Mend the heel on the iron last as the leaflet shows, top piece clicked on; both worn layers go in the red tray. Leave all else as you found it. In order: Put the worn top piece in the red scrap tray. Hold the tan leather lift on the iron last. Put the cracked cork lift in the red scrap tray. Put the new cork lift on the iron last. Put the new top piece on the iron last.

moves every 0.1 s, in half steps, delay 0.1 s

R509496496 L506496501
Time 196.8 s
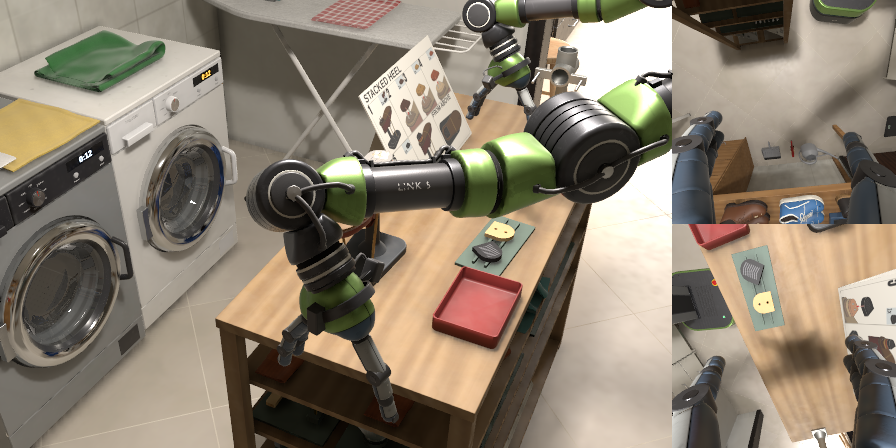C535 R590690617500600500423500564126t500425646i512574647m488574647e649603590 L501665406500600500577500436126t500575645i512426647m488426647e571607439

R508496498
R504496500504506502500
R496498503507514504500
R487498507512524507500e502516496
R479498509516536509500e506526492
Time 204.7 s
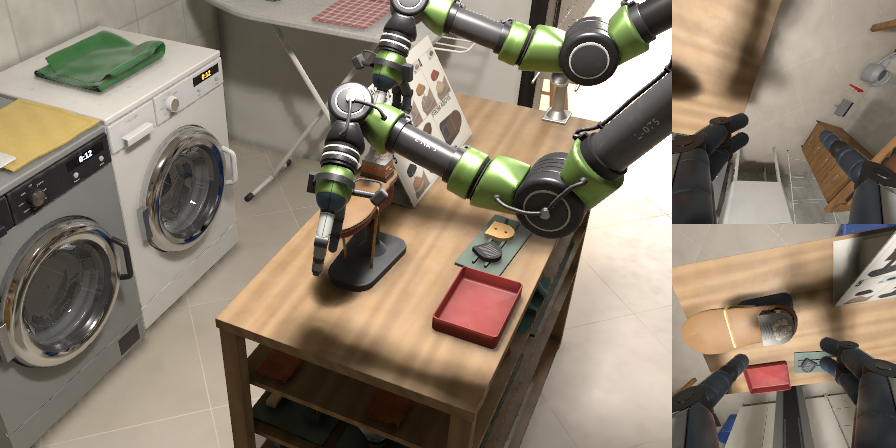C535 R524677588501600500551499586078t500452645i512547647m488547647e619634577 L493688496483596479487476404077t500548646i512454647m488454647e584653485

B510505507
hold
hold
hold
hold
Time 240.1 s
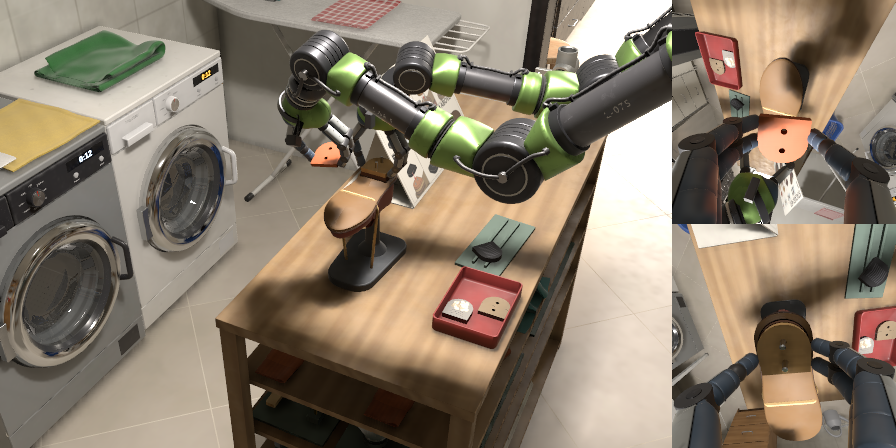C535 R522699587500600500587500451058t500463645i512538647m488538647e623648565 L496675555531592524411520540050t500533646i512467647m488466647e568642492

hold
hold
R503496499
R503488499
R503476499
R506456501500502500500
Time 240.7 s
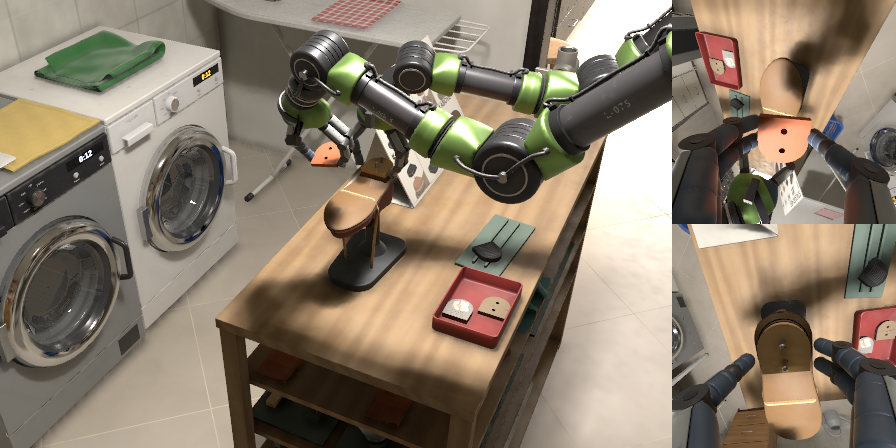C535 R522698587500600500587500451064t500459645i512540647m488540647e623648565 L496675555531592524411520540050t500533646i512467647m488466647e568642492

R516438504502504501500t500496500i500504500m500504500
R541434508504512502500t500493500i500507500m500507500
R569442515505520503500i500506500 L505498503
R601468518505530503500 L513500514498502504500
R622498518504536500500 L525504529496502507500
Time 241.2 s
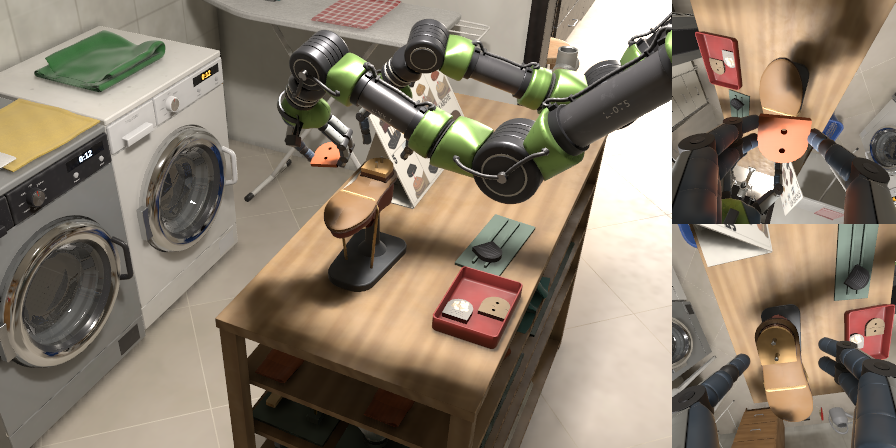C535 R528687589499600502583502444076t500453645i512546647m488546647e626650564 L496675555531592524411520540050t500533646i512467647m488466647e568642492

R630536511504538497500 L544510558491504513500
R626564502502538496500 L559516584486506517500
R617588490502536496500 L576520604483508523500
R606600480499532497500 L584522613482510525500
R597610472498530499500 L590524616481510526500
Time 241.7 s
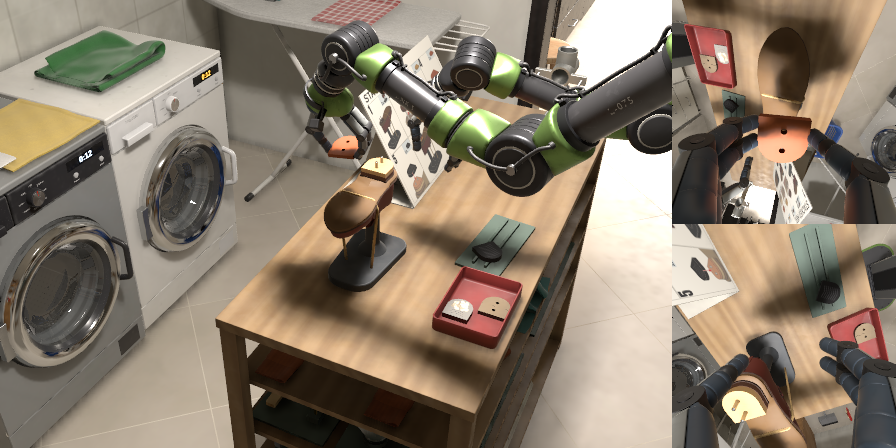C535 R553697589500600504566503425077t500452645i512546647m488547647e646661561 L506678569522596516411513543050t500533646i512467647m488466647e574643499

R592614468496528498500 L591524614483510527500
R590614464497528501500 L589522609483510527500
R590614464497526501500 L581522598487510525500
R587608465497526501500 L566518576490508519500
R582600469497524501500 L545514551492504514500
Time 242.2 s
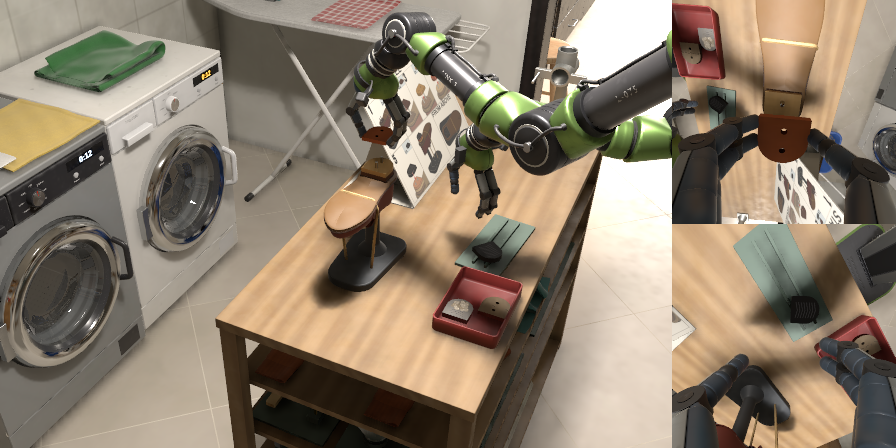C535 R572720583500600502549501413077t500452645i512546647m488547647e665666557 L523683592504600503412503548050t500533646i512467647m488466647e585643511

R564578473497518501500 L524506527
R546556482497512501500
R525530488
hold
L502498496
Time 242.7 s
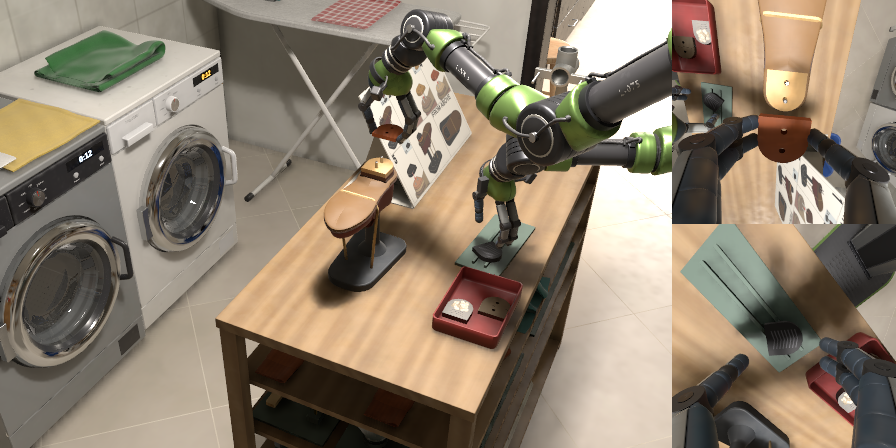C535 R583734579500600500540500408077t500452645i512546647m488547647e675667556 L527685597500600500413500549050t500533646i512467647m488466647e589641516

hold
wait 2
L502498496
R500498496 L501498494
hold
hold
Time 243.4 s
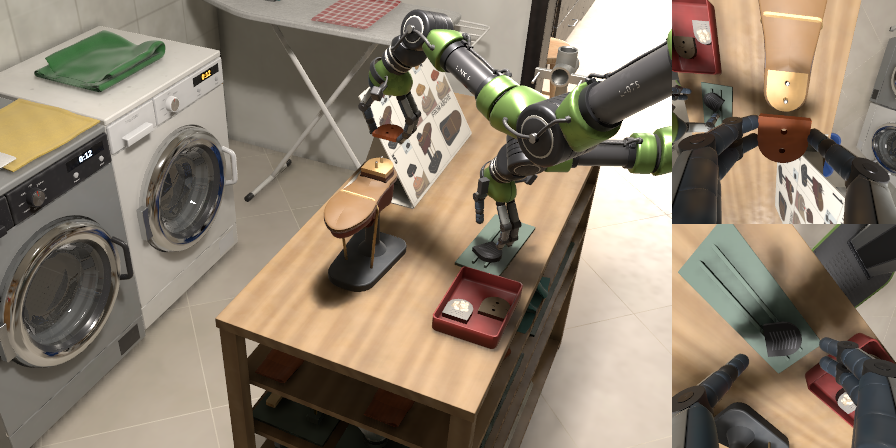C535 R583734578500600500540500408077t500452645i512546647m488547647e676667556 L527685596500600500413500549050t500533646i512467647m488466647e589642515

hold
hold
L498502492
L492506482
L482512465
L476518455500502500500
